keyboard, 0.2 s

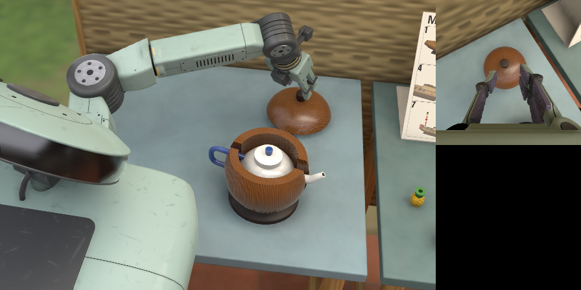R 211 1007 1134, 31 86 41, 80 0 -60, 44. Base. Camera 1147, 2 73 68, 100 -3 0

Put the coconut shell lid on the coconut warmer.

> d9 f12 w23 q1 l1 z3
